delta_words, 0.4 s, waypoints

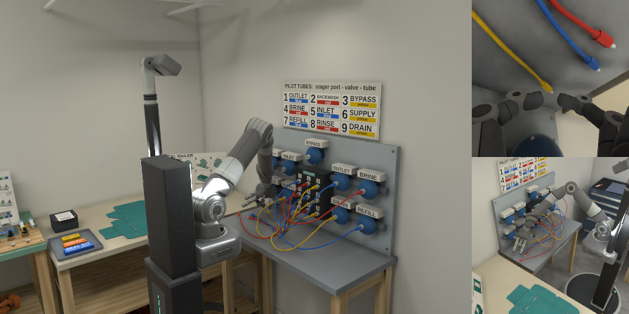R 144 760 1967, 4 91 42, -95 -10 31, 19, tips 0 -22 158, 30 125 157, 0 20 160, -30 125 157. Base. Camera 810, -1 23 97, 100 4 0

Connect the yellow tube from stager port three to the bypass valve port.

R right 17 down 34 near 2 ccw 3 tipleft 2 open 1t500500500i500500500m500500500r500499501 B500500500
